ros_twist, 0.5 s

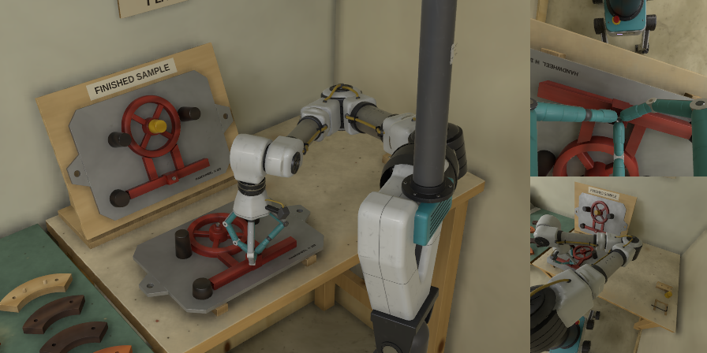R 388 -56 45, 0 0 -100, 55 84 0, 7, tips 0 -9 167, 9 4 167, -9 5 168. Base. Camera -320 1039 1141, 44 -71 -55, -86 -51 -2

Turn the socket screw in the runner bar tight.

twist: {linear: {x: 0.000, y: 0.000, z: -0.001}, angular: {x: 0.00, y: 0.00, z: -0.57}}
gripper: {position: 0.004}
thumb: {thumb_x: 0.000, thumb_y: 0.028, thumb_z: -0.021}
index: {index_x: -0.035, index_y: -0.018, index_z: -0.026}
middle: {middle_x: 0.033, middle_y: -0.018, middle_z: -0.025}
cmd_vel: {linear: {x: 0.000, y: 0.000}, angular: {z: 0.000}}
